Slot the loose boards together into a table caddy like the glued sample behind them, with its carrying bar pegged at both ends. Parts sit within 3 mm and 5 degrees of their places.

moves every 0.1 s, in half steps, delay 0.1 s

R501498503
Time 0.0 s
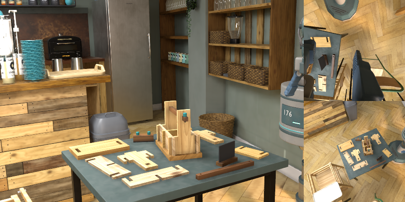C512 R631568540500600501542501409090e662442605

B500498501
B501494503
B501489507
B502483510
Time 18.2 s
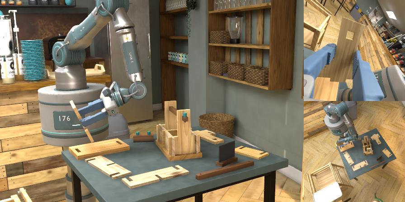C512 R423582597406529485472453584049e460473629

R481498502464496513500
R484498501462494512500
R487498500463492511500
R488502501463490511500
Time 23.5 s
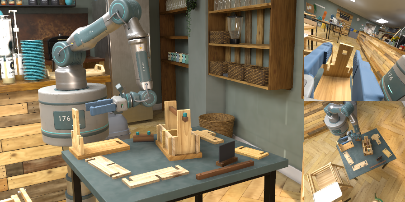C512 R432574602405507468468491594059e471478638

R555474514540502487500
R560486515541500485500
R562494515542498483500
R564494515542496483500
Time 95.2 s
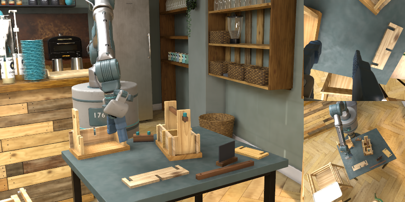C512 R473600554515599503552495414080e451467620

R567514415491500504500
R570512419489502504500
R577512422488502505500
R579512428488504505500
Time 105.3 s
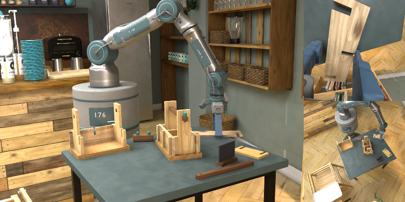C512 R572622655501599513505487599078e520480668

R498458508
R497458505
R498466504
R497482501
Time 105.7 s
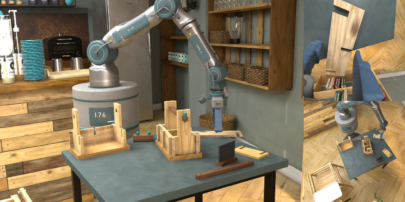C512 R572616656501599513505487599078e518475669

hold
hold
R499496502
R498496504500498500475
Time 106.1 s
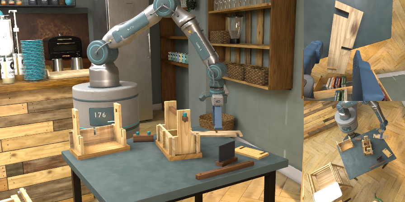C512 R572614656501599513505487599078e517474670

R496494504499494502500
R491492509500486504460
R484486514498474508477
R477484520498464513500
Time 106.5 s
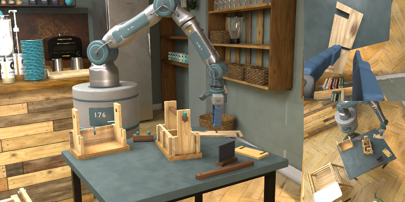C512 R571613657497599513498487599034e517474670

R472486520497458514500
R471488517496454516500
R470490514497454519500
R472492511497456519500
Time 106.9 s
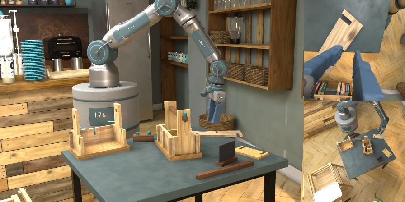C512 R565610660484598508469487594034e518473674

R473494509497456519500
R472492506497456519500
R473490504497456519500
R475488501497456519500
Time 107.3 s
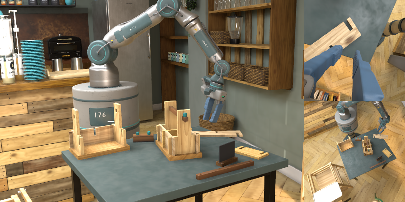C512 R560609662469595499442483580034e520474679

R479488498497458519500
R479486496496458521500
R480486495496458521500
R483484494495458522500
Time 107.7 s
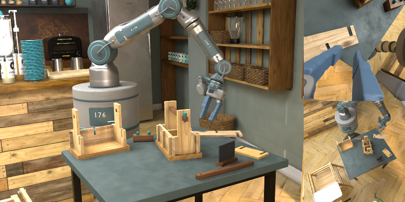C512 R556607661459590486423474559034e522475683

R486486493495458522500
R488486492495456524500
R490484488495458524500
R493484487495460524500
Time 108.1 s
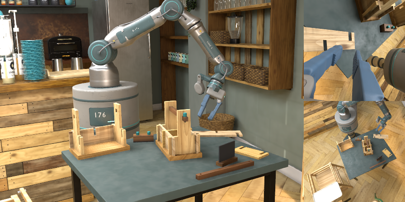C512 R553604659452582469414462533034e524477688

R496484487495460524500
R500484487494458526500
R504484488492460525500
R508484488492460525500
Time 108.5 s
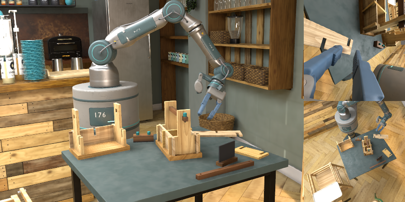C512 R553601655449571452416447509034e526480693

R510486489491460527500
R512486490488462528500
R517488493488462528500
R521488493488462528500
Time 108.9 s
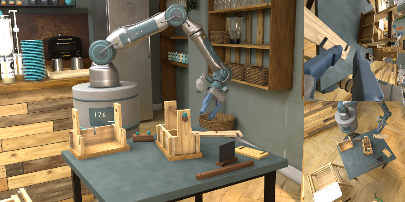C512 R556599653453558433428431491034e529484698

R522488496486462527500
R526486497486464527500
R530484502484464528500
R534484504484464528500
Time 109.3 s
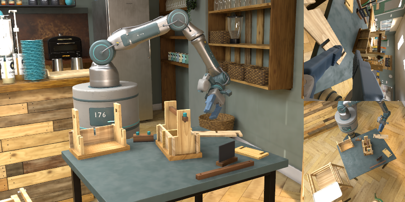C512 R562597652463543418447417480034e531490704

R536484509482464527500
R537486512481466529500
R539496520479466528500
R542510523478466527500
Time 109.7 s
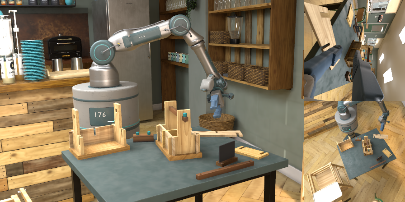C512 R570594654478525406471406481034e533496710

R542530528478468525500
R540552527477470524500
R536576527478474521500
R529592523483478516500
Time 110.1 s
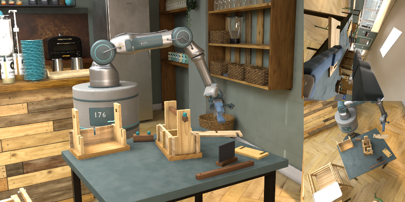C512 R579603659496507400492401493034e536511717

R519582512488484510500
R509558500493490505500
R502528492
R500508491
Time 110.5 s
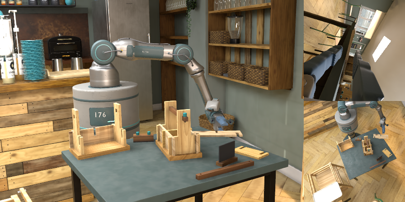C512 R583618661505499400500400501034e536533720

hold
hold
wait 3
R496498498
R497498496
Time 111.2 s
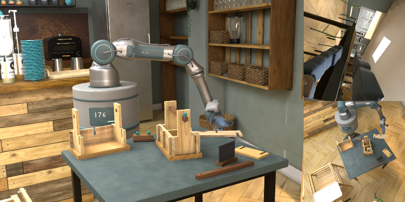C512 R583618660506500400499400500034e536534719

R498498486499502502500
R499500470
R500502455501502503500
R501502445501502503494
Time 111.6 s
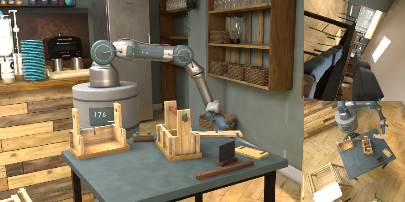C512 R583619657505500400500400500034e536534717

R500502446
R499504457500500500488
R499504475
R497502487
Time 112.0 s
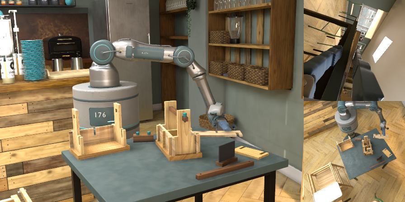C512 R584620647504500400502400500034e537535709

R497500496
hold
R499498502500500500478
hold
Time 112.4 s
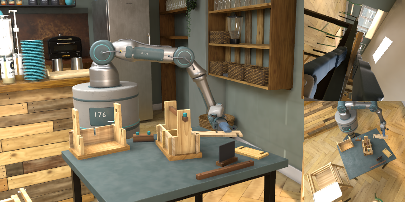C512 R584621645504500400502400500022e537536708

hold
R497496501
hold
hold
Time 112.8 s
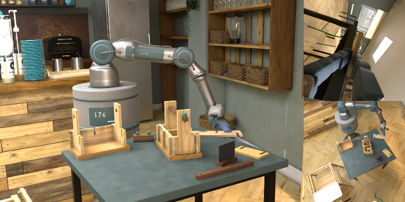C512 R584621645504500400502400500008e537536708

hold
hold
R498496499
hold
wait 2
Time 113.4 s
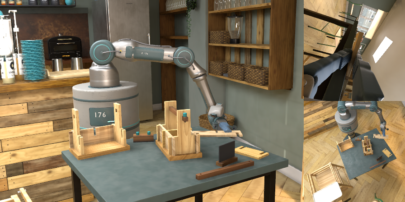C512 R584621645504500400502400500008e537536708

R499490502
R499482502
R497468501
R497460501
R498462499
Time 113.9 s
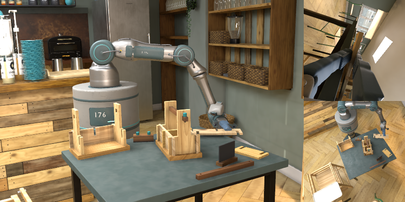C512 R584617645504500400502400500008e538533708

R497474501
R497486501
hold
hold
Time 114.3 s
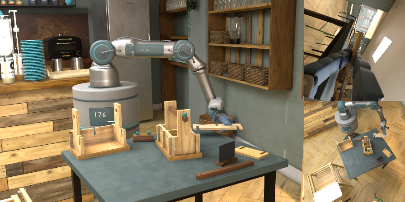C512 R584612645504500400502400500008e538527708

R493480492500502500500
R488460480503506499500
R478428464507512499500
R466404452510518498500
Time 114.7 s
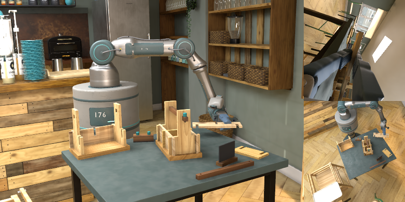C512 R583609643503501400501400499008e538523707

R459388444511520496500
R455382442511522496500
R454382441511522496500
R449386441512524495500
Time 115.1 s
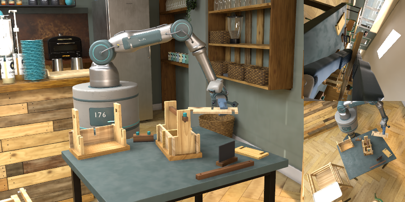C512 R575587631490509401499400491008e534499698

R437402435514528494500
R422422427518534491500
R410446421519538489500
R399464420520540488500
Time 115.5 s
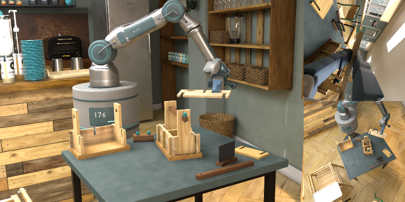C512 R563567617472521406492402481008e524478688

R390476425519542485500
R385482431521544481500
R385484440520546479500
R385486449518546478500
